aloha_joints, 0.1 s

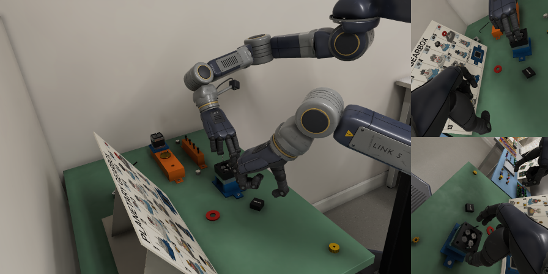R joints 60 80 -90 78 115 -78 -76, 479 -256 110, 0 -1 -100, 1 100 -1, 68, tips 15 5 125, 24 88 125, 6 88 125, -10 40 66, -21 39 60. L joints 23 71 -69 85 70 -72 -2, 533 -6 167, -1 0 -100, -55 83 1, 33, tips 16 -13 114, 16 -78 110, 6 -43 74, -10 -40 65, -22 -39 60. Torso joints 558. Base. Camera 846 462 607, -35 -81 -47, -90 44 -9
[0.405, 1.245, -1.200, 1.482, 1.216, -1.248, -0.030, 0.35, 0.016, -0.013, 0.114, 0.016, -0.078, 0.110, 0.006, -0.043, 0.074, -0.010, -0.040, 0.065, -0.022, -0.039, 0.060, 1.051, 1.400, -1.566, 1.358, 2.012, -1.357, -1.332, 0.71, 0.015, 0.005, 0.125, 0.024, 0.088, 0.125, 0.006, 0.088, 0.125, -0.010, 0.040, 0.066, -0.021, 0.039, 0.060, 0.558, 0.000, 0.000, 0.000]

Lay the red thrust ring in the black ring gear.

[0.302, 1.201, -1.239, 1.372, 1.160, -1.152, -0.047, 0.32, 0.015, -0.014, 0.109, 0.016, -0.078, 0.107, 0.006, -0.044, 0.074, -0.010, -0.040, 0.066, -0.021, -0.039, 0.060, 1.101, 1.420, -1.551, 1.343, 2.032, -1.361, -1.318, 0.72, 0.015, 0.005, 0.125, 0.024, 0.088, 0.125, 0.006, 0.089, 0.125, -0.010, 0.040, 0.066, -0.022, 0.039, 0.059, 0.558, 0.000, 0.000, 0.000]
